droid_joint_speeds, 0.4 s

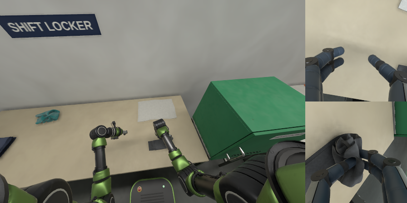R joints -19 4 89 -2 -93 132, 435 -175 863, -24 -62 -75, -29 -69 66, 1, tips 0 -7 141, 12 11 146, -12 12 146. L joints 12 -8 116 42 -92 93, 472 219 952, 26 1 -97, 20 -98 5, 45, tips 0 32 146, 12 -30 147, -12 -31 147. Torso joints 727. Base. Head -5 48. Camera 111 -6 1732, 67 -6 -74, -9 -100 0

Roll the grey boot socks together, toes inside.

[-0.24, 0.16, -0.37, -0.33, -0.10, 0.02, 1.00, 0.000, 0.000, 0.000, 0.000, 0.000, 0.000, 0.000, 0.000, 0.000, 0.00, 0.00, 0.00, 0.00, 0.00, 0.00, 0.64, 0.000, 0.000, 0.000, 0.000, 0.000, 0.000, 0.000, 0.000, 0.000, 0.000, 0.000, 0.000, 0.000, 0.00, 0.00]
